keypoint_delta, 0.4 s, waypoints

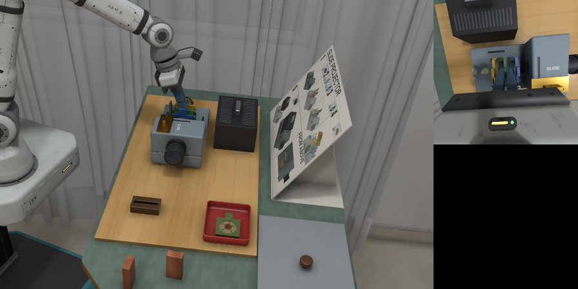R -42 765 1178, 33 94 -4, -8 -1 -100, 5. Camera 1746, 4 61 79, 100 -7 0

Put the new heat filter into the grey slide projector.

R500500500501501515499500485
